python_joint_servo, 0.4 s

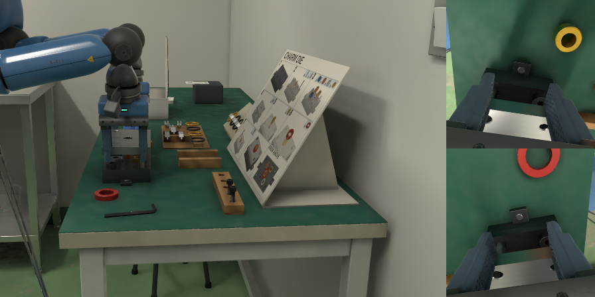R joints -6 -2 104 10 -101 -83, 420 -142 67, 0 17 -99, -100 -1 0, 60. L joints -20 1 101 9 -99 -68, 418 58 65, 0 -16 -99, 100 2 -1, 59. Torso joints 807. Base. Camera 489 -1188 361, 12 96 -26, 99 -12 2
right.servo_j([-0.106, -0.039, 1.821, 0.174, -1.762, -1.440])
right.gripper.move(0.060)
left.servo_j([-0.348, 0.009, 1.763, 0.152, -1.719, -1.180])
left.gripper.move(0.059)
torso.move(0.807)
base.move(0.000, 0.000, 0.000)

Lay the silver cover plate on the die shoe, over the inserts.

right.servo_j([-0.108, -0.046, 1.761, 0.213, -1.685, -1.444])
left.servo_j([-0.353, 0.003, 1.709, 0.188, -1.631, -1.182])
